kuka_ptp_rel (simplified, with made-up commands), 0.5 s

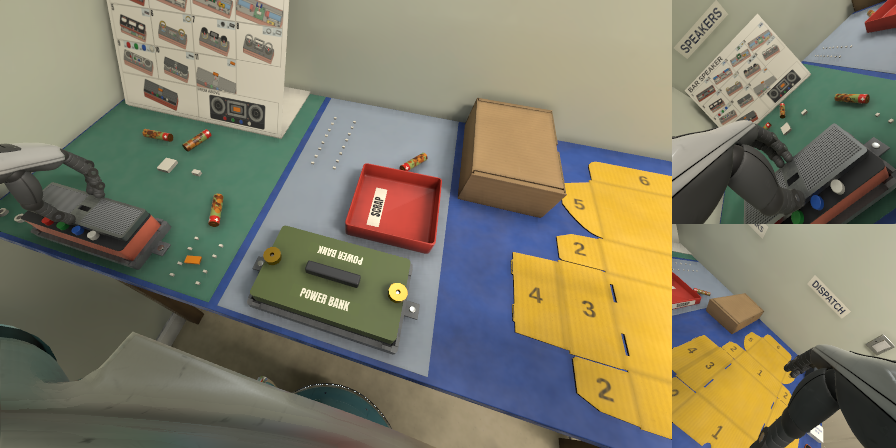R joints -1 73 76 127 96 -115 23, 313 -454 267, 0 0 -100, 100 0 0, 96, tips 15 -12 123, 21 106 124, 4 106 125. L joints 88 130 -88 133 85 -40 10, 310 492 71, 0 -1 -100, -100 -6 0, 40, tips 13 -18 124, 23 -71 125, 6 -74 125. Torso joints 208. Base. Head 18 57. Camera 177 20 425, 52 17 -84, 31 -95 0

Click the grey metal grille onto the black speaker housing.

R: PTP_REL {A1 0.04, A2 0.01, A3 0.07, A4 -0.05, A5 0.04, A6 -0.07, A7 -0.02}
L: PTP_REL {A1 -0.19, A2 0.25, A3 1.13, A4 0.46, A5 -0.09, A6 -0.47, A7 0.47}
L: GRIP(25.0)
